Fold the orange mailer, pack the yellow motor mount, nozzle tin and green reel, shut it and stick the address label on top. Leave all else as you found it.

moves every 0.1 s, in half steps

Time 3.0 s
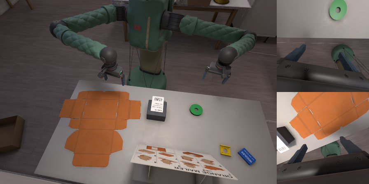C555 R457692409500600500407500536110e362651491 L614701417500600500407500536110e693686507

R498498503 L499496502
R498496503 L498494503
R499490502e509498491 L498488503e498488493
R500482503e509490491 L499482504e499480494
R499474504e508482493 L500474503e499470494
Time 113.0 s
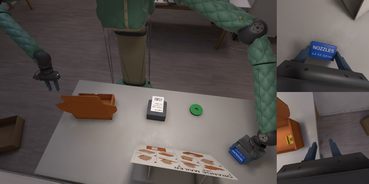C555 R356706403498594466400500504040e274604504 L634735311474595483445500584079e632616426

L487418508500498500500e519456511
L476406512e525456520
L467396515502496501500e525452523
L457394515502494501500e522448524
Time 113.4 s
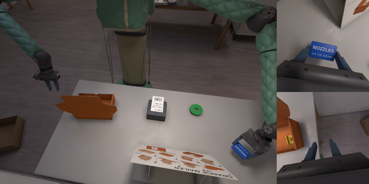C555 R356706404498594466400500504040e274604504 L629716313475595482443500582079e639604433

L451396516500494500500
L451396516500496500500
L451398519502496501500
L450396518500494503500
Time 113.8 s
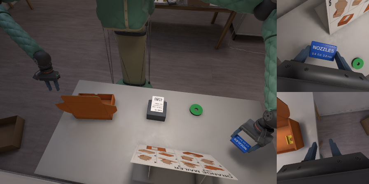C555 R356706403498594466400500504040e274604504 L618695316475595481440500580079e645595442

L450396518500494500500e511466518
L451398519500494500500
L448394517500494500500
L450396518502494501500
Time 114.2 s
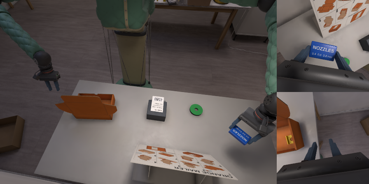C555 R356706403498594466400500504040e274604504 L608674319477595480436501577079e649588449

L450398518502496501500
L450398518500496500500
L447400518500494500500e499478502
L443406520500494500500e496474495
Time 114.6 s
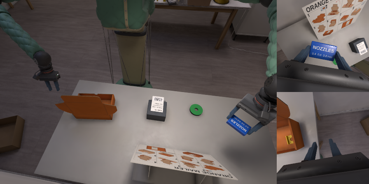C555 R356706403498594466400500504040e274604504 L598654322477595479433500574079e651585453

L436424523500492500500
L424444526500492500500
L409466530502490501500
L398484534502488501500
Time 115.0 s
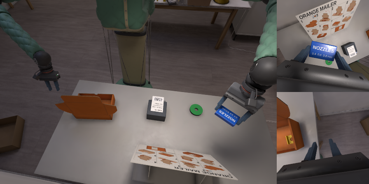C555 R356706403498594466400500504040e274604504 L581644327479595478428500569079e651582453

L394494537500488500500
L394494537499488502500e482486464
L391496537499488502500
L394494537500488500500
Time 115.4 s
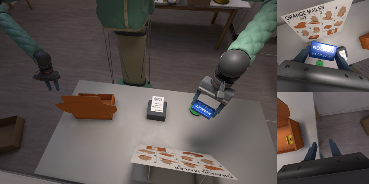C555 R356706403498594466400500504040e274604504 L559644334481595475422500562079e648580448

L393498538500488500500
L393498538500486500500e467482444
Re501498488 L394498537502488501500
L395494535502488501500
